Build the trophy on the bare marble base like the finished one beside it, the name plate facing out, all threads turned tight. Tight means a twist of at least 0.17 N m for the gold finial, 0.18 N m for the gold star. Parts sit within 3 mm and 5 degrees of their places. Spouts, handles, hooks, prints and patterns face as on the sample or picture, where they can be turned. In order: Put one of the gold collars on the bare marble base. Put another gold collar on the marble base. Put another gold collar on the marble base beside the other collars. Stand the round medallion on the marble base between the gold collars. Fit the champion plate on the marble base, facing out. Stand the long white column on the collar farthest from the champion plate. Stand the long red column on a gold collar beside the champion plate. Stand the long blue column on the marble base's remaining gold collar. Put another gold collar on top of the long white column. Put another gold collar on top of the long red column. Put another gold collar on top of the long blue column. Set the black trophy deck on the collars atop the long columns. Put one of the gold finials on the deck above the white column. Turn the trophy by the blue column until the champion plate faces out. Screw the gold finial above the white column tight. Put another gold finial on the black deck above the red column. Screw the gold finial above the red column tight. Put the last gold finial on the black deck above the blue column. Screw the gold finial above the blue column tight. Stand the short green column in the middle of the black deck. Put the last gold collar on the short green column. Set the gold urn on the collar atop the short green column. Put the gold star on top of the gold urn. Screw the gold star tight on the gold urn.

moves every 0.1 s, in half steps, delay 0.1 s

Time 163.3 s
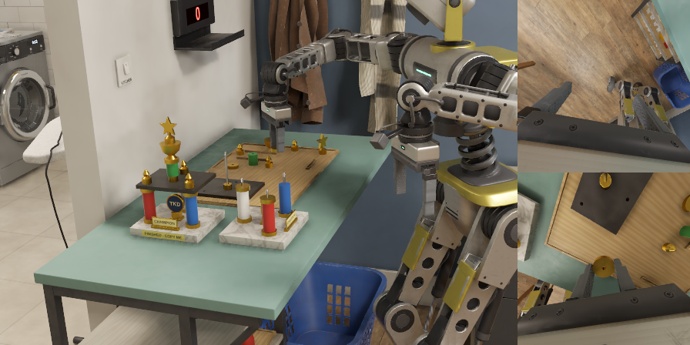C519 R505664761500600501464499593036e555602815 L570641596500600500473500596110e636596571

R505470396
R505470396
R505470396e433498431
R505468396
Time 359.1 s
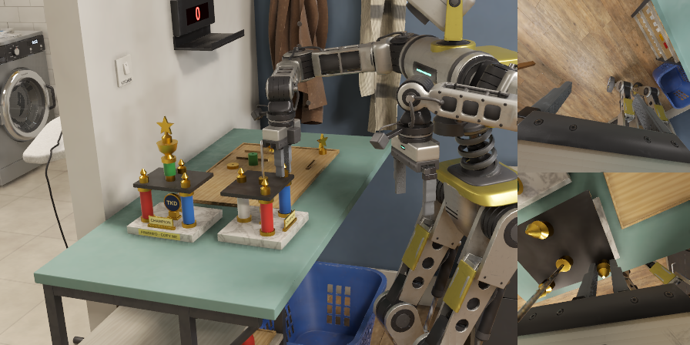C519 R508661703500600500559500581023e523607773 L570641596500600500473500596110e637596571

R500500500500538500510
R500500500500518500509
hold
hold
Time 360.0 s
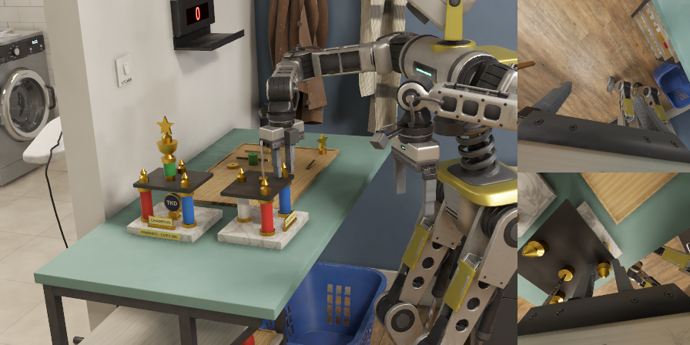C519 R508661703500600500567500575032e523607773 L570641596500600500473500596110e637596571

R500500500500390500500
R500500500500388500500
R500500500500388500500
R500500500500388500500
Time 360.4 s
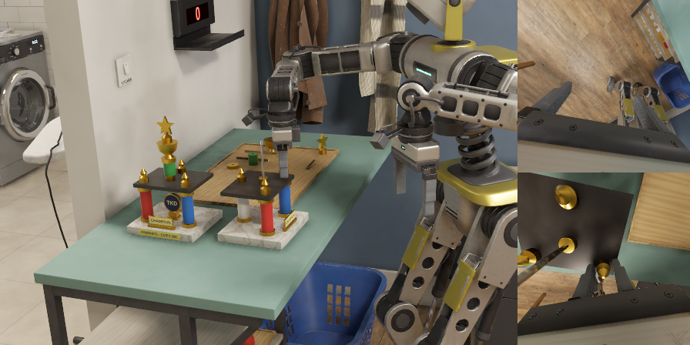C519 R508661703500600500490500599032e522607773 L570641596500600500473500596110e637596571

R500500500500388500500
R500500500498388500500e498486500
R500500500498390500500
R500498500500390500500
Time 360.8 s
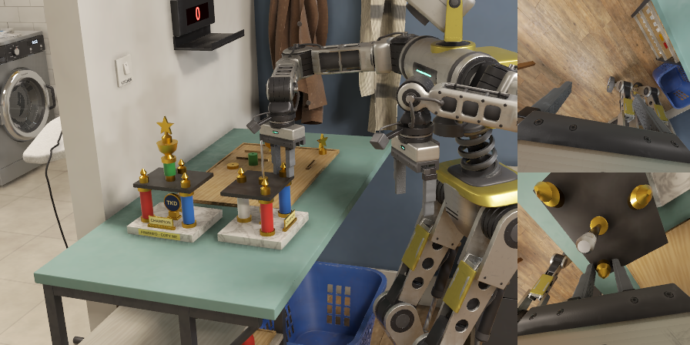C519 R508662703500600500419500559032e522605773 L570641596500600500473500596110e636596571

R500498500500388500500
R500500500500388500500
R500500500500390500500
R500500500500390500500
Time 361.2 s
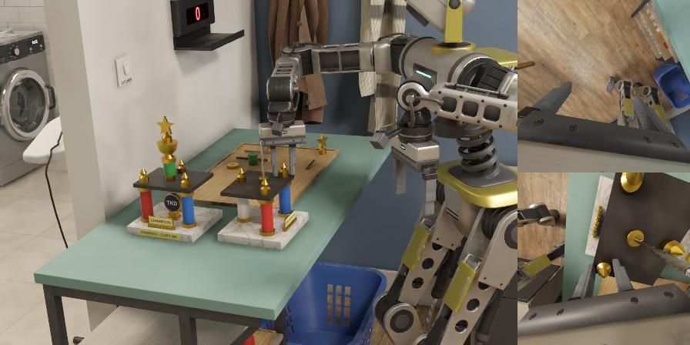C519 R508661703500600500402500480032e522604773 L570641596500600500473500596110e636597571

R500500500500388500500
R500500500500388500500
R500500500500388500500
R500500500500388500500e500492500
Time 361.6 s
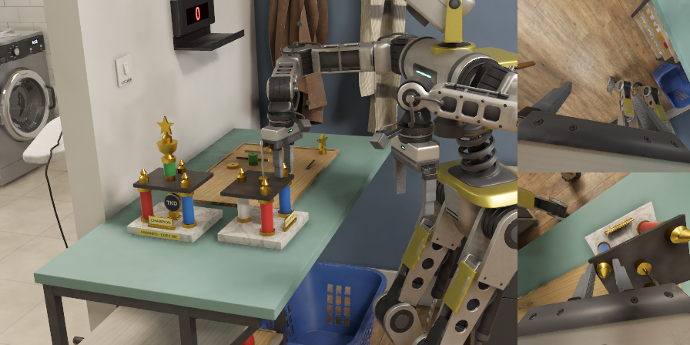C519 R508661703500600500448500414032e522604773 L570641596500600500473500596110e636597571

R498500500500388500500
R498500500500390500500
R500502500500390500500
R500500500500388500500
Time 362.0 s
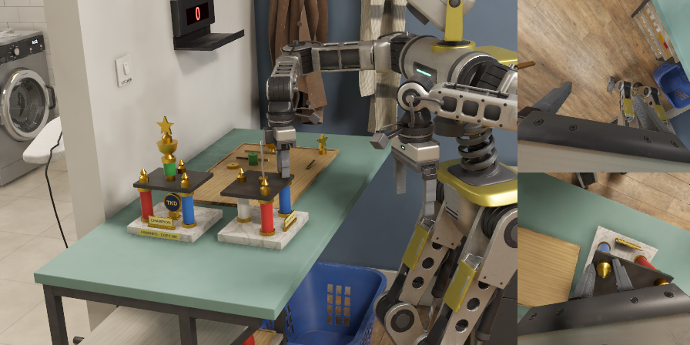C519 R508661703500600500528500404032e522603773 L570641596500600500473500596110e637596571

R500500500500388500500
R500500500500388500500
R500500500500396500500
R500500500500436500500e500492498
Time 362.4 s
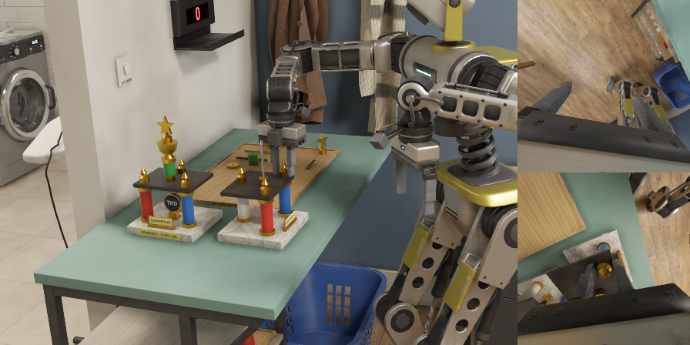C519 R508661703500600500590500457032e522603773 L570641596500600500473500596110e637596571

R500500500500476500500
R500500500500496500500
R500502500500500500468
R500500500
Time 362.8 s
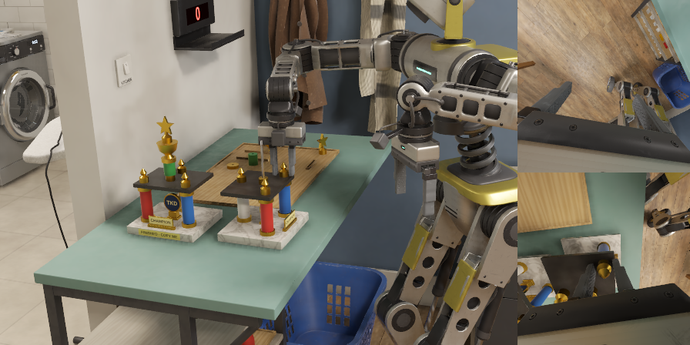C519 R508661703500600500597500475032e522602773 L570641596500600500473500596110e637595571

hold
hold
R500498500500508500500
R500498500502548500500
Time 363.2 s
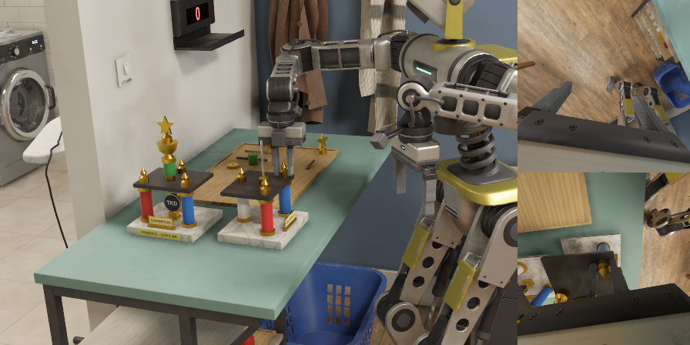C519 R508661703500600500597500474023e522602773 L570641596500600500473500596110e637595571

R500500500502588500500
R500500500500608500500
R500500500500612500500
R500500500500610500500
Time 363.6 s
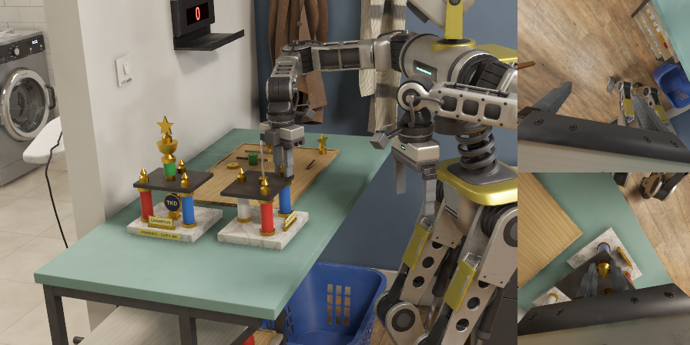C519 R508661703501600500562500421023e522602773 L570641596500600500473500596110e637595571

R500500500500610500500e500498500
R500500500502612500500
R500500500502612500500
R500500500502612500500
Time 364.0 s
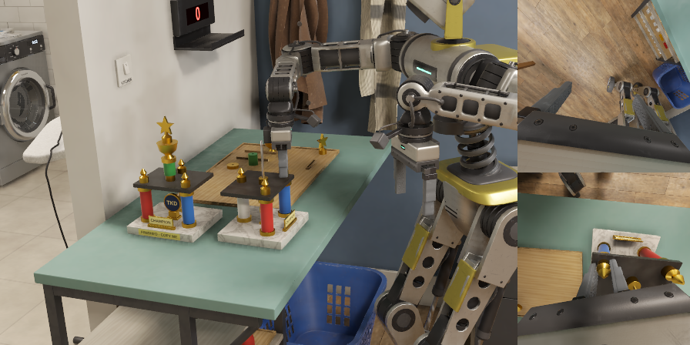C519 R508661703501600500483500401023e522603773 L570641596500600500473500596110e637595571

R500500500500612500500
R500500500502612500500
R500500500502612500500e498496498
R500500500500612500500 Le500508500
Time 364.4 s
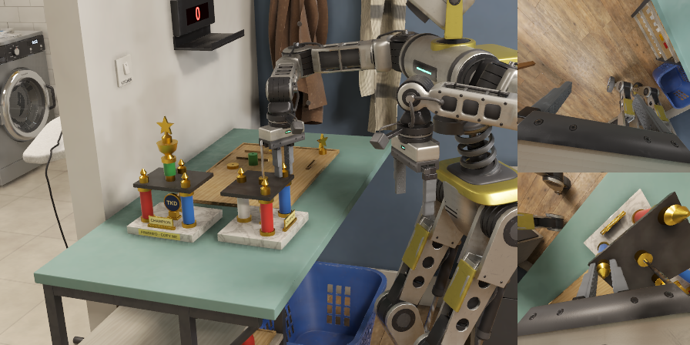C519 R508661703500600500416500446023e522604773 L570641596500600500473500596110e637595571

R500500500500610500500
R500500500502610500500
R500500500502612500500
R500500500500612500500
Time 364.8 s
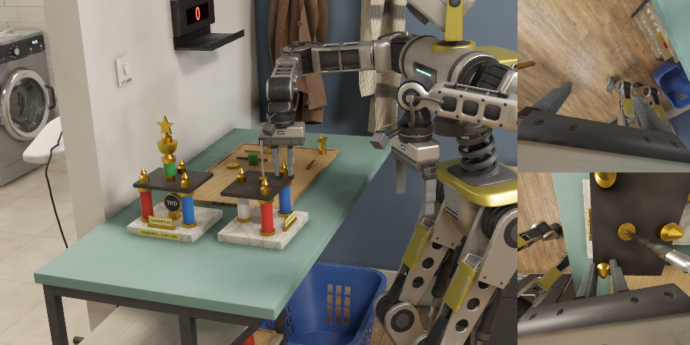C519 R508662703500600500403500525023e522603773 L570641596500600500473500596110e636596571

R500500500500612500500
R500500500500612500500
R500500500500612500500
R500500500502612500500
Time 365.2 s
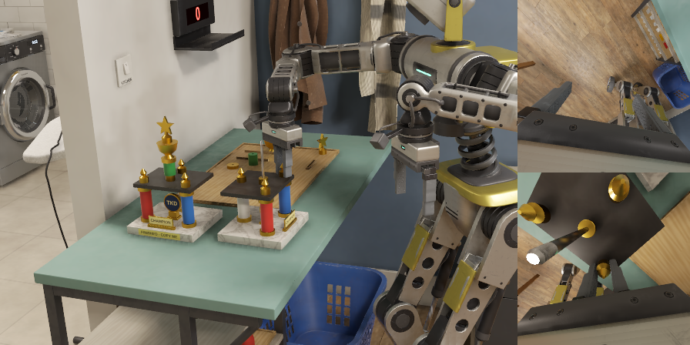C519 R508662703500600500454500589023e522605773 L570641596500600500473500596110e637596571

R500500500502612500500
R500500500502610500500
R500500500502608500500
R500500500502600500500
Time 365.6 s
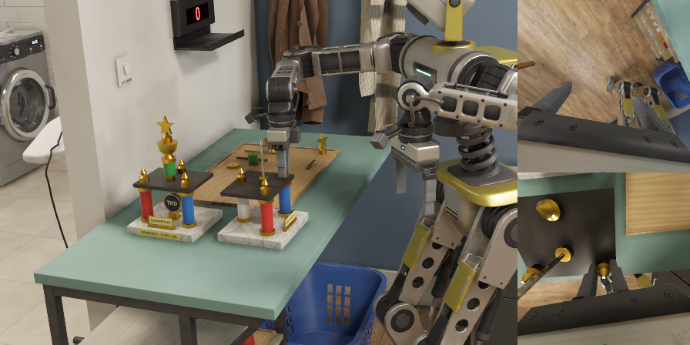C519 R508662703500600500534500594023e522606773 L570641596500600500473500596110e637596571

R500500500502586500500
R500500500500562500500
R500500500500538500510
R500500500500518500509
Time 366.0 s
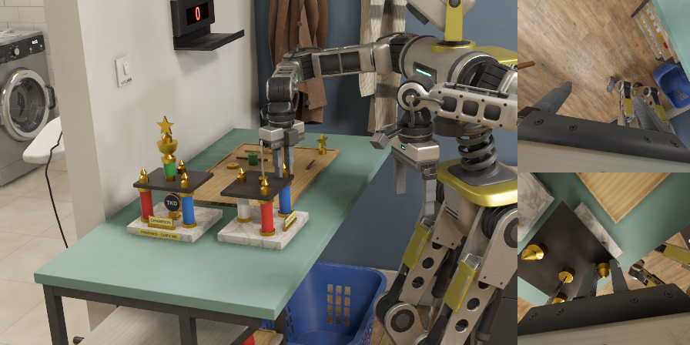C519 R508662703500600500579500561023e523608773 L570641596500600500473500596110e637596571

hold
hold
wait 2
R500498500500454500500
R500498500500408500500
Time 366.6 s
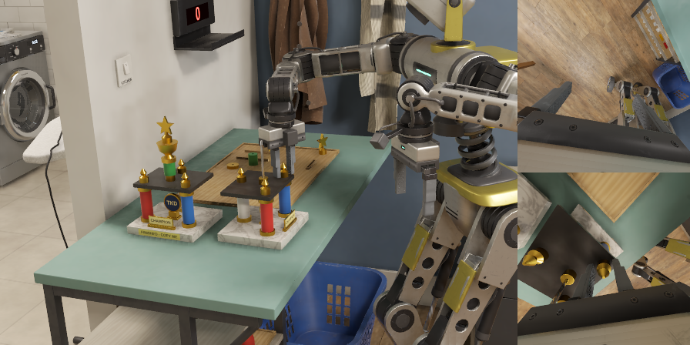C519 R508662703500600500582500558032e523608773 L570641596500600500473500596110e637596571

R500498500500390500500
R500500500500388500500e498486500
R500500500500388500500
R498500500500390500500
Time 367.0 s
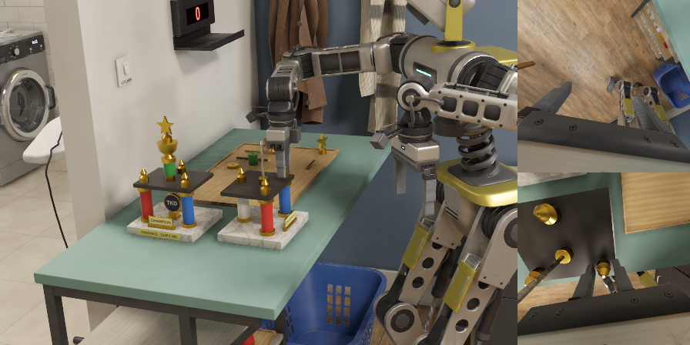C519 R508661703501600500521500598032e522606773 L570641596500600500473500596110e636596571

R500500500500390500500
R500500500498388500500
R500500500498388500500
R500500500500388500500
